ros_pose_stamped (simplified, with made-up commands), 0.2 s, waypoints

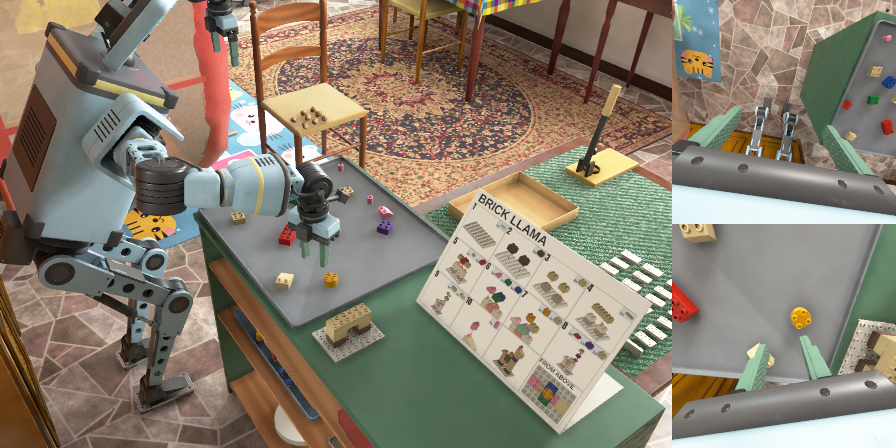R 325 -637 84, 0 -1 -100, 36 -93 1, 43. L 432 17 317, 0 0 -100, 0 -100 0, 110. Base. Camera -220 -1573 1036, 43 66 -62, 84 -54 0
right_pose: {position: {x: 0.3250, y: -0.6367, z: 0.0843}, orientation: {x: 0.983, y: 0.184, z: 0.000, w: 0.004}}
right_gripper: {position: 0.0431}
left_pose: {position: {x: 0.4319, y: 0.0170, z: 0.3170}, orientation: {x: -1.000, y: 0.000, z: 0.000, w: 0.000}}
left_gripper: {position: 0.1100}
base: {forward: 0.0000, left: 0.0000, turn_left: 0.000}

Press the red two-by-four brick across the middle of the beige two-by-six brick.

right_pose: {position: {x: 0.3325, y: -0.5847, z: 0.0805}, orientation: {x: 0.973, y: 0.233, z: 0.003, w: 0.001}}
left_pose: {position: {x: 0.4318, y: 0.0169, z: 0.3170}, orientation: {x: -1.000, y: 0.000, z: 0.000, w: 0.000}}
base: {forward: -0.0001, left: -0.0001, turn_left: 0.000}
